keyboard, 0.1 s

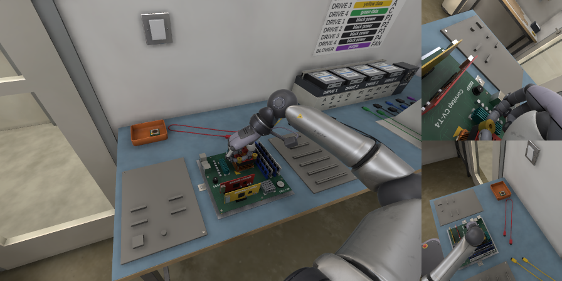R 81 418 374, 0 100 0, -98 0 -17, 4, tips 15 27 90, 16 49 92, 5 37 53, -9 36 47. Base. Head -30 42. Camera 476, 0 67 74, 100 0 0

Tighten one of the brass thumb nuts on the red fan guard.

> r1 q1 x1 thumb 0 -5 1 index 0 5 2
